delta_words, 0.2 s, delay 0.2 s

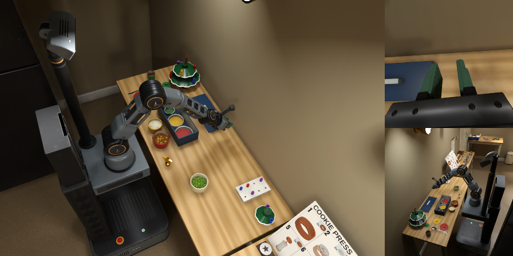R 261 1259 1014, 66 66 36, 51 -5 -86, 28. Base. Camera 1397, 5 79 61, 100 -6 0

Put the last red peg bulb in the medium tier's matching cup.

R right 39 down 16 near 95 tipaway 2 cw 4 tipright 1 B500500500
